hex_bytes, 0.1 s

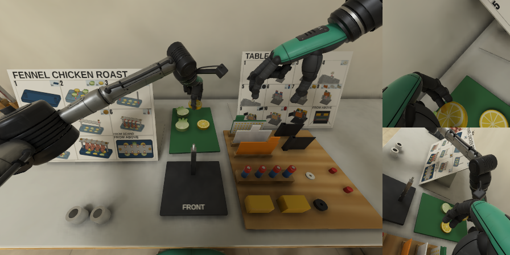R 197 172 282, 0 100 -1, -96 0 27, 70, tips 15 4 124, 24 89 125, 7 89 126, -10 40 66, -21 39 60. L 18 315 459, 1 100 1, -25 1 -97, 41, tips 15 -17 124, 23 -74 125, 6 -73 125, -10 -41 60, -22 -41 54. Base. Head 0 34. Camera 427, 0 71 71, 100 0 0

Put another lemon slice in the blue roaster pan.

7D18B886980080080045D8008008008008008008008008008008008008008008007DD8D772C8028078E0B908008008008097F080B8008008008007FD80E800800800800800800800800
